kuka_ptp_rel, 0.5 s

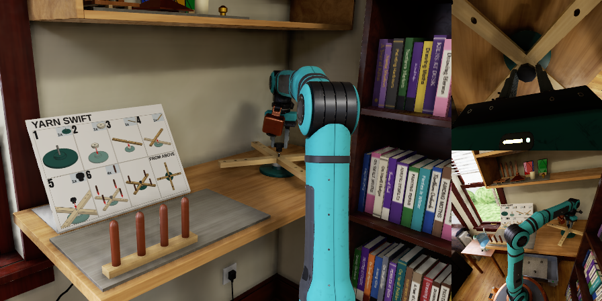R joints 41 9 86 0 85 -161, 584 -460 105, 0 0 -100, -87 -50 0, 36. Camera -299 657 481, 69 -67 -28, -69 -72 2

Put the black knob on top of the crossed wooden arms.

PTP_REL {A1 0.09, A2 0.19, A3 0.69, A4 0.02, A5 -0.31, A6 -0.10}
GRIP(0.0)
